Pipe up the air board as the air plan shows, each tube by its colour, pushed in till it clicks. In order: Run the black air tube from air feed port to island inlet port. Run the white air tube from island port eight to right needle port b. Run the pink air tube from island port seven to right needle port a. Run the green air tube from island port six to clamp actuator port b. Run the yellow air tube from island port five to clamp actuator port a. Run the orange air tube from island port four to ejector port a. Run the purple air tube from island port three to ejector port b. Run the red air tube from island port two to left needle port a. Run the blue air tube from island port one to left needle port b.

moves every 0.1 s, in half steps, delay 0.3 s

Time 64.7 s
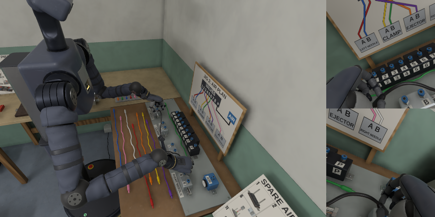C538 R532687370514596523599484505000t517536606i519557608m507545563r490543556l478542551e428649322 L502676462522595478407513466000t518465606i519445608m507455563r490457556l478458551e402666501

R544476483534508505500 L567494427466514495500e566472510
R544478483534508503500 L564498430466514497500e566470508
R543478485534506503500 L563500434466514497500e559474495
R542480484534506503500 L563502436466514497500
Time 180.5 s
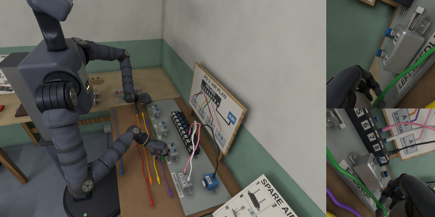C538 R506697390529585456595479523001t518534606i519556608m507545564r490542557l478542552e425659336 L478700514502583556407522472000t517465606i519444608m506457566r490459559l479460554e435617545

R496486515535504507500 L517468476465504491500
R496488515535506507500 L520468472463504492500
R495490517535508507500 L522468471463506492500
R495492517534512505500 L523470469465508493500
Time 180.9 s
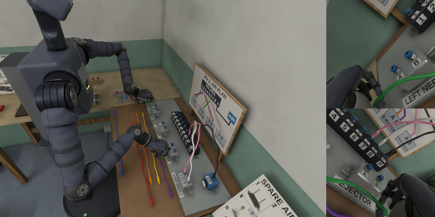C538 R505694393523596483597480515001t518535606i519556608m507545563r490543556l478542551e423657331 L481691509510595530408520467000t517465606i519444608m506456563r490458556l478458551e429610551

R495492519532516505500 L523472469467510493500t502490495m500499500e482480514
R495492519531520502500 L525472469467510493500t502491496
R495494519531522500500 L525476468469510494500
R497494520529522500500 L527478468468512495500
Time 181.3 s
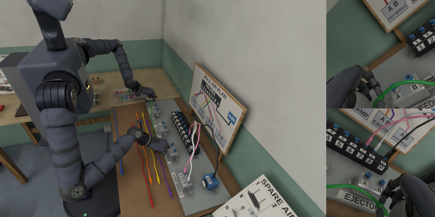C538 R504691397517598507598483504001t518535606i519556608m507545563r490543556l478542551e420657331 L486685501517599504407517466000t517465606i519444608m506456563r490457556l478458551e422606556

R494494521527522499500e471514530 L528482466468512495500
R494494521528522497500 L530482465470512496500i501510494
R494492521528522495500 L533484461470512496500i501509495
R494494523528524495500 L534486459468510497500
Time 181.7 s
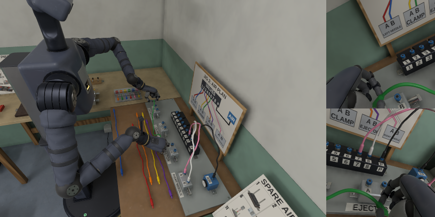C538 R503690402518595526598485485001t518535606i519556608m507545563r490543556l478542551e413661336 L492679493520596479406513470001t517465606i519444608m506455563r490457556l478458551e420603558

R493492525529524493500 L536490460468510497500
R493492525527522493500 L538490459468510497500e522510487
R493494525527522493500 L539492455469510498500i501510494
R493494527527522491500e461504543 L545494450469510498500i501509494r499499499
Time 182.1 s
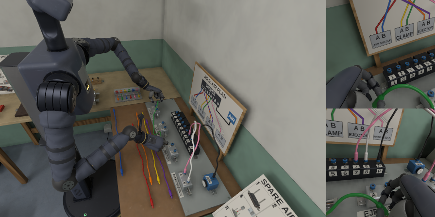C538 R502688408526587542593488466001t518535606i519556608m507545563r490543556l478542551e405664344 L499676484520588456404510475001t517465606i519444608m506455563r490457556l478458551e421604558

R492492529528522489500e468502535 L547496449469510500500
R492490531526522488500e472500536 L548498447469510500500i502510494
R491490533526522488500e470500542 L553498442469510500500i502509494
R488488536526524488500e471498546 L556502439468508502500t502489495i502511493
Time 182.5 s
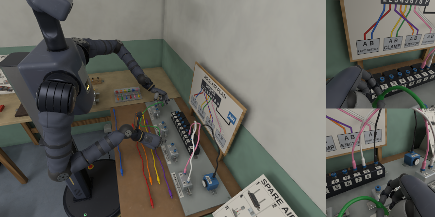C538 R501686414539575553585492449001t517535606i519556608m507545563r490543556l478542551e396666355 L508673474517575436402506481001t517465606i518444608m506455563r490457556l478458551e426607554

R488486538522522487500e475498547 L564502432471508500500t503487494i503512492
R489484541518520488500e481498547 L567502427475508500500t502486492i501514490
R488482542515516492500e494500536 L568504423483506502500t503484491i501516489
R487480540510512494500e506502522 L568502423489504501500t503482490i504517488
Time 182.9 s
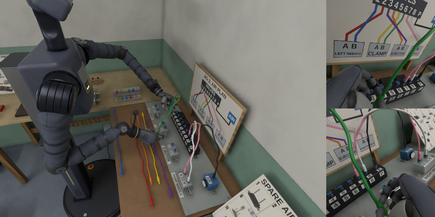C538 R500683420552562559576496436001t518535606i519556608m507545563r490543556l478542551e389665363 L518672462512560421401503487001t517465606i519444608m506455563r489457556l478458551e435615545

R488482536505506497500e516506509 L565502428t503481489i504518487
R489484532502502499500e521506499 L554506438498500499500
R491486527e521506498 L537516454
R492490521e515504500 L522526471
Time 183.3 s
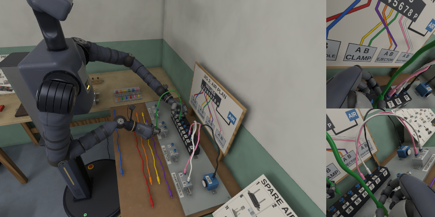C538 R497679429565550558567500425001t518535606i519556608m507545563r490543556l478542551e388665371 L532673446506546411400500493001t517465606i519444608m506455563r489457556l478458551e449620529

R494494513e508502500 L509520488t503483491i504516489
Re504500499 Lt502488494i503513492m500500499l500500499
Lt502492497i502509495
hold
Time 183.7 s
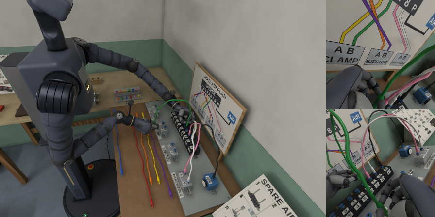C538 R495676436566549557565500424001t518535606i519556608m507545563r490543556l478542551e391667371 L543676434505544410400500494000t517465606i519444608m506455563r489457556l478458551e456623515

Lt501492496l501500500
hold
L500500500
hold
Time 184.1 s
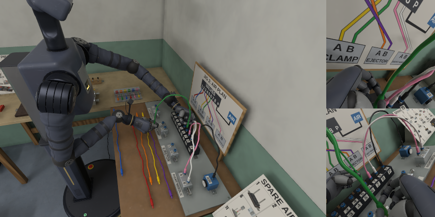C538 R495675436566549557565500424001t518535606i519556608m507545563r490543556l478542551e392667371 L543677434506544410400500494001t518465606i519444608m506455562r489457555l477458550e456624514

Rt503509496i501490494l500500499 L500502500502500499500
L500506500505500497500
L502512501509500496500
L501518502509500496500
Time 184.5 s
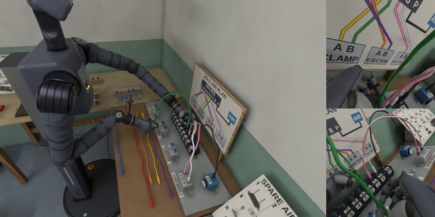C538 R495675436566549557565500424001t518535606i519556608m507545563r490543556l478542551e392667371 L544677434506544410400500494001t518466606i519444608m506455562r489457555l478458550e456624514

L501518502505500497500
L501516502502500499500
L501514502
L498514499
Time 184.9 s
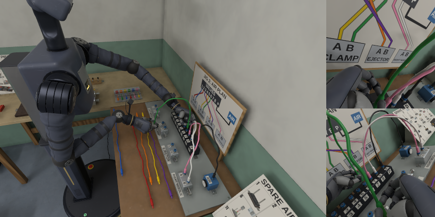C538 R495675436566549557565500424001t520535607i519556608m507545563r490543556l478542551e392667371 L544679434507549413400503494001t518466606i519444608m506455562r489457555l478458550e456624514

L498514499
L498514501t501491496i501510494m500500501l500500501
L498518501t501489494i502512492
Lt501487494i503513491
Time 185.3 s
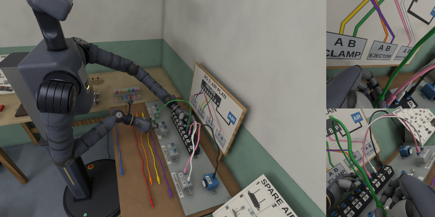C538 R495675436566549557565500424001t520535607i519556608m507545563r490543556l478542551e392667371 L544682434507549413400503494001t518466606i519444608m506455562r489457555l478458550e456626512

Rt499510495 L498512501501500502500t501485493i503515490
Lt502483491i504517488
Lt502481490i504518487
hold
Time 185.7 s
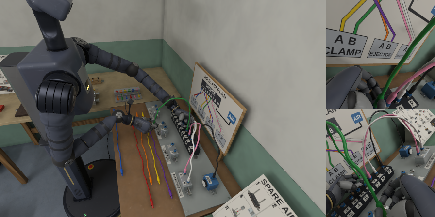C538 R495675436566549557565500424001t520535607i519556608m507545563r490543556l478542551e392667371 L544684434507549413400504494001t518465606i519444608m506455563r489457555l478458551e456627511

hold
Lt501482490
hold
L498512501502500501500
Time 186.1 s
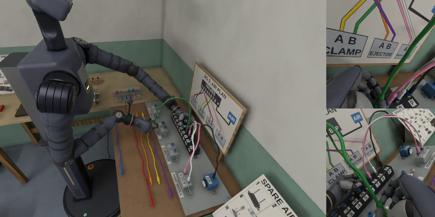C538 R495675436566549557565500424001t519535607i519556608m507545563r490543556l478542551e392667371 L544684434506549413400503494001t519465606i519444608m506455563r489457555l478458551e456627511

L496516501507500498500
L496520501509500496500
L496524501
L497528503504498501500
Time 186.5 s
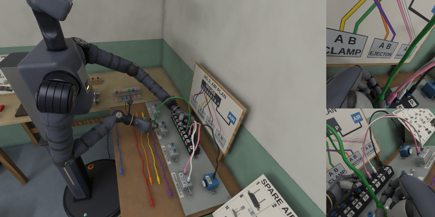C538 R495675436566549557565500424001t519535607i519556608m507545563r490543556l478542551e392667371 L544684434506550413400503494001t518465606i519444608m506455563r489457555l478458551e456627511

L497530505503498503500
L497526505
L494526507
hold
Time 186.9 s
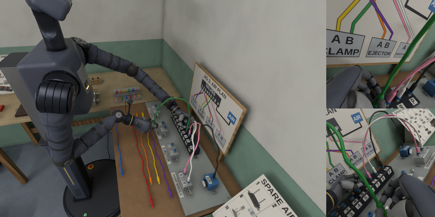C538 R494675436566548557565500424001t519535607i519556608m507545563r490543556l478542551e392667371 L544685433507552415400506495000t519465605i519444607m506455563r489457555l478458551e456627510

hold
L497510503500500500500
L500496500497500497500
L500494500
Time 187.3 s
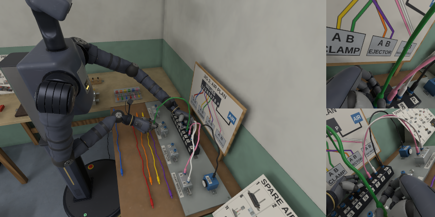C538 R494675436566548557565500424001t519535607i519556608m507545563r490543556l478542551e392667371 L544686434508553415400505494000t519464605i519444607m506455563r489457555l478458551e456628510

hold
Lt502486492i503515491m500500499l501500500
Lt501490495i502511494l500500499
L500500500t501493496i502509495
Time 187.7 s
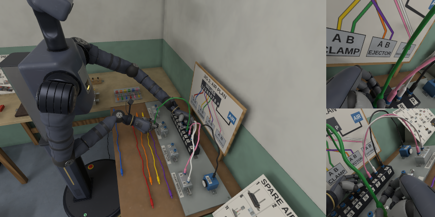C538 R495675436566549557565500424001t519535607i519556608m507545563r490543556l478542551e392667371 L544685434508552415400506495000t518464605i519444608m506455563r489457555l478458551e455628511

L500508500t501491496
L498516499t501492496l501500501
L498518499502500501500t501491496i501510495m500500501
Lt500492497i501508496
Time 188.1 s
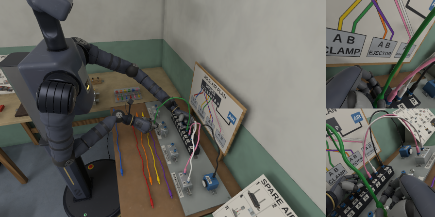C538 R495675436566549557565500424001t519535607i519556608m507545563r490543556l478542551e392667371 L544685434508552415400507494001t518465605i519444608m506455562r489457555l477458550e455628511

L498510499t499497499i500503499m500501500l500500499
L499504498t499501500i499499500m500500499
L499502498t499503501i499498500
Lt499505502i499497500
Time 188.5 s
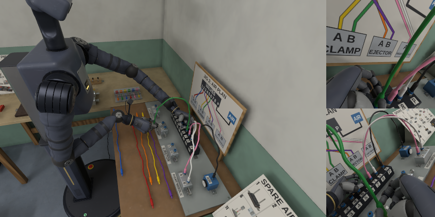C538 R495675436566548557565500424001t519535607i519556608m507545563r490543556l478542551e392666371 L544686434508552415400507494001t520465605i521444608m506455563r489457555l478458551e455629510

Lt500504501i500497500
Lt500501500i500497500m500500501r500500501l500500501
Li499497500m500501505r500502504l500500503
L499498504t499501500i498496500m500501506r500501503l501503504
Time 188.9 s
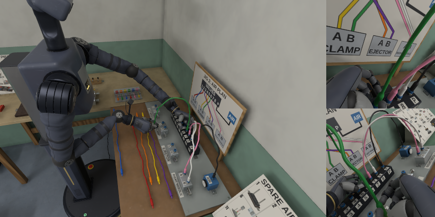C538 R495675436566549557565500424001t519535607i519556608m507545563r490543556l478542551e392667371 L544686434508552415400506494006t519469606i520440608m506455562r489457555l477458550e455629510

L499486520t499502500m500500506r500501504l502503505
L497474541m500500506l501501504
R499500502e507502496 L487470563m500500505r501503504l501500503
R501500504t499510495e517504492 L477472579m500501504r501502504l500499503
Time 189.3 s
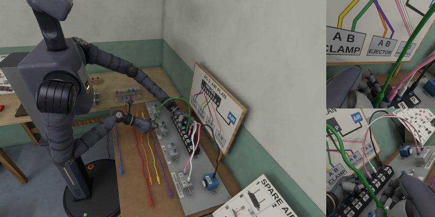C538 R495675436566549557565500424001t519535607i519556608m507545563r490543556l478542551e392667371 L543686434508552415400506495009t518470606i518436608m506456567r490458559l478460553e455629510

R510500515e535508495 L472474590l500500502
R523502523e551510501 L467478591r500500502l500500502
R534504526e564508503 L465482592m500500501r500499502l501501501
R543506524500500500500e570506502 L463484591l501501501
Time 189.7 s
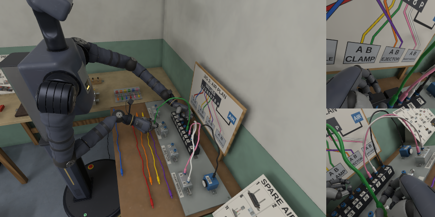C538 R495675437566549557565500424001t518535607i519556608m507545563r490543556l478542551e393667370 L540679449509552415400507494011t518471606i518435608m506456573r490460564l478460558e452623523

R548508521e569504504 L461484589
R547510519e557502511 L462484587
R539512515500500500500e538500514 L466486580
R530512510e524498513 L470488571
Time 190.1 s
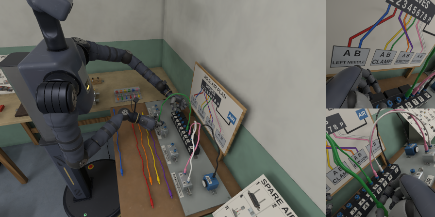C538 R503676443567548557565500424001t517535606i519556608m507545563r490543556l478542551e406669371 L532676469509552415400507494010t518471606i518435608m506457574r491460566l479461559e442617538

R517510505t501509495 L476490558
R508506502 L481492547
L489494526
R502500501
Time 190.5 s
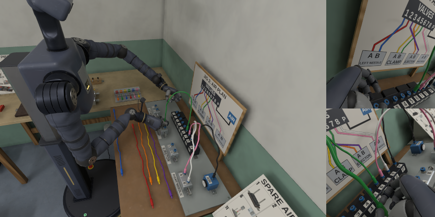C538 R510679446567548557565500424001t517535606i519556608m507545563r490543556l478542551e416669373 L525673483508552415400507494010t518471606i518435608m506457574r491460566l479461560e433612548

hold
R501500498
hold
R500502500
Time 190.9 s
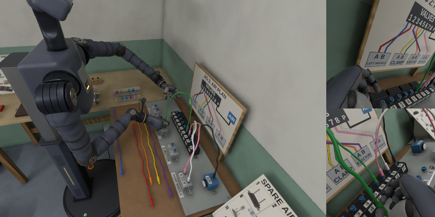C538 R512680446567548557565500424001t517535606i519556608m507545563r490543556l478542551e416669374 L523672490508552415400507494010t518471606i518435608m506457574r491460566l479461560e430610551

R501510498502500494500
R501516498502500492500
R499520498502500494500
R499520498
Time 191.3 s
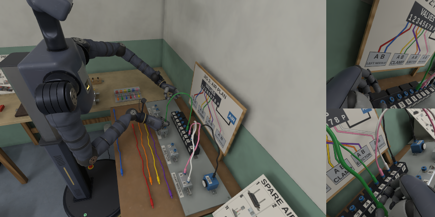C538 R512680446567548557565500424001t517535606i519556608m507545563r490543556l478542551e416669374 L523672490508552415400506494010t518471606i518435608m506457574r491460566l479461560e430610551

R499518498501500498500
R500512500
R500512500
R500512500
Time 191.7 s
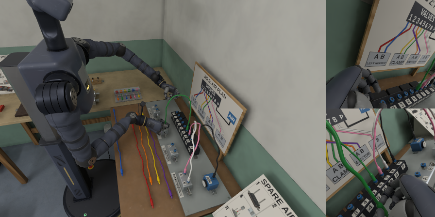C538 R512684445569544558565498424001t517535606i519556608m507545563r490543556l478542551e415669373 L523672490508552415400506494010t518471606i518435608m506457574r491460566l479461560e430610551

R499514498499500502500
R499516498t500512494i502488492
Rt501514493i503486491
Rt501516491i502485490
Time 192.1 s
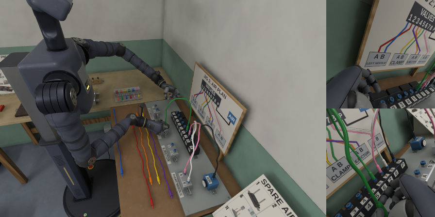C538 R512686445569544558565498424001t518535606i519556608m507545563r490543556l478542551e415669373 L523672490508552415400507494010t518471606i518435608m506457574r491460566l479461560e430610551

Rt500518490i501484489
Rt501520489i503482487
hold
Ri504481487
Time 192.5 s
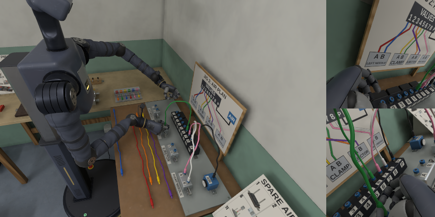C538 R512687445569544558565498424001t519535606i519556608m507545563r490543556l478542551e415669372 L523672490508552415400507494010t518471606i518435608m506457574r491460566l479461560e430610551

hold
hold
hold
hold
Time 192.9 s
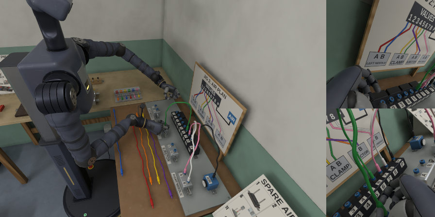C538 R512687445569544558565498424001t518535606i519556608m507545563r490543556l478542551e415669372 L523672490508552415400507494010t518471606i518435608m506457574r491460566l479461560e430610551

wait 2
R497512503492500498500
R497516505485500494500
R495520503488500497500
R496524499
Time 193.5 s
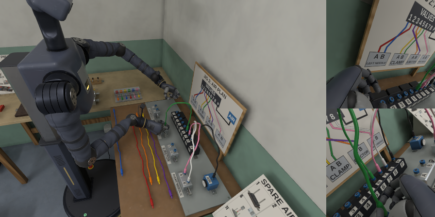C538 R512687445569544558565497424001t518535606i519556608m507545563r490543556l478542551e415669372 L523672490508552415400507494010t518471606i518435608m506457574r491460566l479461560e430610551

R496526499
R496526499497500503500
hold
R496520499499500504500
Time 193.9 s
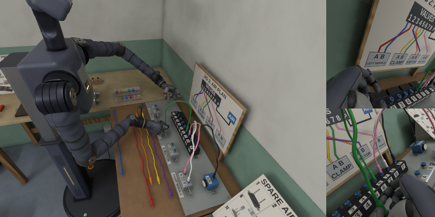C538 R512688446570545555565491424000t519536606i518556608m507545563r490543556l478542551e416669373 L523671490508552415400507494010t518471606i518435608m506457574r491460566l479461560e430610551

hold
hold
hold
R496518499
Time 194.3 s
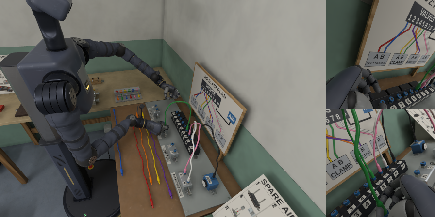C538 R512688446570545555565491425000t519536606i518556608m507545563r490543556l478542551e416669373 L523671490508552415400507494010t518471606i518435608m506457574r491460566l479461560e430610551

R498508499499500502500e503500495
R500496500500500500500e506500493
R500494500
hold
Rt501515491i503484490m500500499r500501499
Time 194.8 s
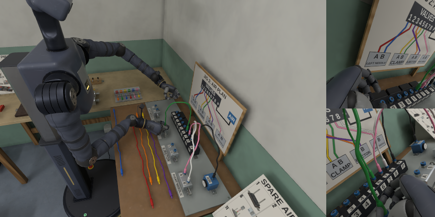C538 R512688446570546555565491425000t519536606i518556608m507545563r490543556l478542551e416669373 L523672490508552415400507494010t518471606i518435608m506457574r491460566l479461560e430610551

Rt501512493i503488492
Rt501515491i503485490
R499506498t502517490i504483489
R499514498t502519488i504482487
R499516498t502518489i504483488
Rt501514493i503486492
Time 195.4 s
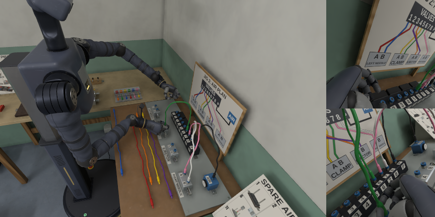C538 R512688446570546555565491425000t518535606i518556608m507545562r490543555l478542550e416669372 L523672490508552415400506494010t518471606i518435608m506457574r491460566l479461560e430610551

R498508499t500505498i501495498
R500504500t499499500i500501500
R500502500t499497500i500502500
Rt499496501i499503500
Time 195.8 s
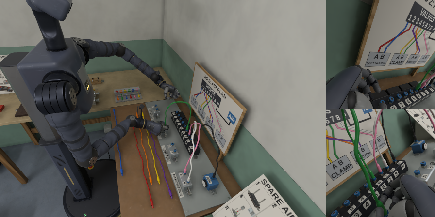C538 R512688445570545555565491425000t520536606i518556608m507545562r490543555l478542550e417669372 L523671490508552415400507494010t518471606i518435608m506457574r491460566l479461560e430610551

Rt499496501i499504500
Rt500498500
Rt500500499i500503500m500499505r500499502l500499501
R497498497t499499500i499504500m500499506r500498506l501498505 L498500499
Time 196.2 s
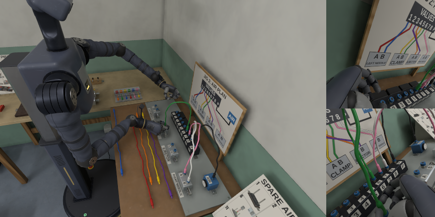C538 R512688445570546555565491425005t519532606i518559608m507545562r490543555l478542550e416669372 L523672490508552415400506494010t518471606i518435608m506457574r491460566l479461560e430610551

R481488485i500503499m499500507r500498504l500498504 L486500496502500501500
R465476470m499500506r500498506l501499506 L473502491506500500500
R447474450495498503500m500500505r500499505 L461502485513500499500
R437478435488494507500m500499503r500499505l501500504e456492426 L454502479521500499500
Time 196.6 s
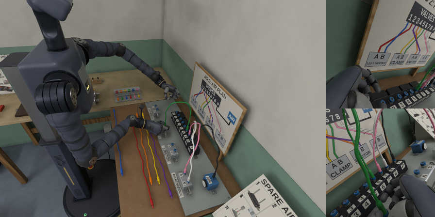C538 R511688445570546555565491425008t519530606i518563608m507544566r490542558l478541552e416669372 L523672490508552415400506494010t518471606i518435608m506457574r491460566l479461560e430610551

R446488425479490509500m500500502r500500502l500500502e468486413 L454500477529500500500
R461500421474486514500r500500501e481480410 L459502474531502500500
R474506420471484515500e491476411 L463504476531502500500
R478506420469484514500e501470413 L465506478531500500500
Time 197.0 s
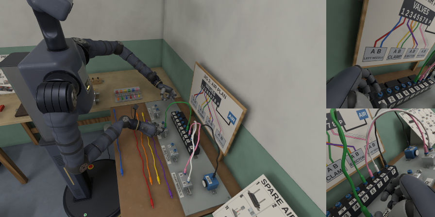C538 R501684435568550554567489426010t518529607i518565608m506544573r490540565l479539559e408668361 L515672487508560420400507495010t518471606i518435608m506457574r491460566l479461560e425607554

R483506419469486516500e507466415 L465506478531500500500
R482506421469486516500e512460418 L463504476529500500500
R485508419469486514500e514456419 L464506474529500500500
R487508420471484515500e518448420 L466508474531500500500
